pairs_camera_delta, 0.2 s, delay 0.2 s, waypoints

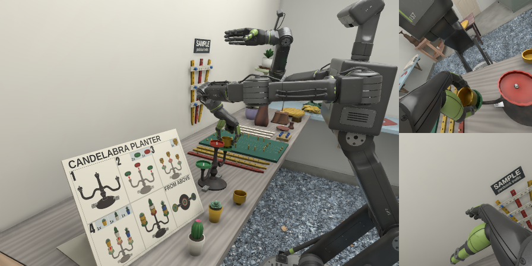R 158 -418 1324, -81 32 -49, -58 -41 70, 96, tips 15 -12 123, 21 106 124, 4 106 125, -13 107 122, -28 104 102. L 114 34 1273, -8 95 30, -99 -10 5, 38, tips 19 -18 124, 24 -72 125, 4 -70 125, -10 -43 56, -22 -42 51. Base. Camera 545, 9 -95 -29

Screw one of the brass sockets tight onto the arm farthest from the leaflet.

R: position x=+0 y=+0 z=+0 rotation rx=+0.1 ry=+0.0 rz=+0.0 | L: position x=+0 y=+0 z=-1 rotation rx=-0.1 ry=+0.6 rz=+0.1 grip=-3 thumb thumb_x=+0 thumb_y=+1 thumb_z=+0 index index_x=+0 index_y=-1 index_z=+0 middle middle_x=+0 middle_y=-1 middle_z=+0 ring ring_x=+0 ring_y=+0 ring_z=+0 little little_x=+0 little_y=+0 little_z=+0 | base forward=+0 left=+0 turn_left=+0.0
